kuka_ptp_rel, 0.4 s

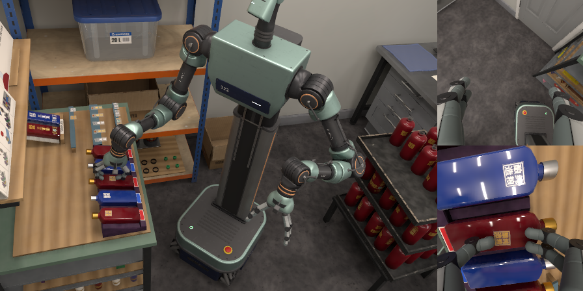R joints 7 10 99 0 -95 48, 498 -333 80, 20 -18 -96, 64 -72 27, 44, tips 0 -31 129, 12 30 131, -12 30 131. L joints -10 41 137 32 -92 119, 421 310 212, 43 0 -90, 0 -100 0, 126, tips 0 75 145, 12 -74 147, -12 -74 147. Torso joints 785. Base. Camera 1209 422 1331, -65 -29 -71, -52 85 13

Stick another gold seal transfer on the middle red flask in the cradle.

R: PTP_REL {A1 0.54, A2 0.31, A3 -0.53, A4 0.31, A5 0.02, A6 -6.75}
R: GRIP(44.0)
L: PTP_REL {A1 -0.02, A2 0.05, A3 0.01, A4 0.02, A5 0.03, A6 0.04}
